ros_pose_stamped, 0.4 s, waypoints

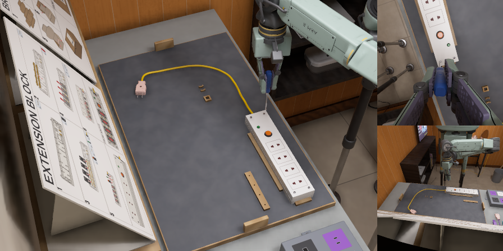R 534 1 171, 2 13 -99, 97 -23 -1, 14. Base. Camera 972 861 1124, -17 -63 -76, -96 28 -2
pose: {position: {x: 0.5335, y: 0.0014, z: 0.1705}, orientation: {x: -0.784, y: -0.617, z: -0.051, w: 0.045}}
gripper: {position: 0.0136}
base: {forward: 0.0000, left: 0.0000, turn_left: 0.000}

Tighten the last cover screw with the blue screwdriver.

pose: {position: {x: 0.5320, y: -0.0002, z: 0.1762}, orientation: {x: -0.782, y: -0.617, z: -0.067, w: 0.054}}
gripper: {position: 0.0052}
base: {forward: 0.0001, left: 0.0000, turn_left: 0.000}
